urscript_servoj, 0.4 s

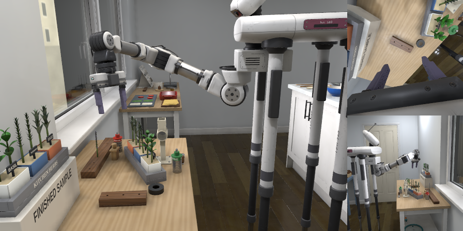R joints 14 113 -82 84 121 -96 -66, 667 309 325, -13 10 -99, -62 -79 0, 80. Torso joints 665. Base. Camera 320 1207 539, 15 -96 -25, -99 -15 -3
servoj([0.2388, 1.9697, -1.4243, 1.4714, 2.1121, -1.6765, -1.1595])
rq_move(70)
set_torso([0.665])
set_base([0.000, 0.000, 0.0000])

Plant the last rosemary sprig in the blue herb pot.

halt
